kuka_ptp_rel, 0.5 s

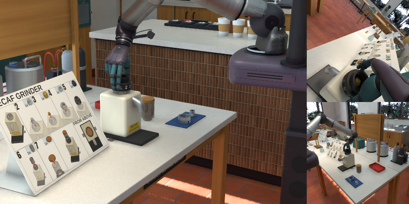R joints -27 68 -52 81 -96 -86 41, 568 74 209, -1 -1 -100, -7 100 -1, 87, tips 15 -5 125, 23 98 126, 6 98 125, -10 40 66, -21 39 60. Torso joints 846. Base. Camera -216 1616 675, 37 -88 -30, -92 -39 1

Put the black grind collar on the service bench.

PTP_REL {A1 -13.56, A2 -6.89, A3 -1.33, A4 20.93, A5 24.12, A6 32.36, A7 29.11}
GRIP(87.7)
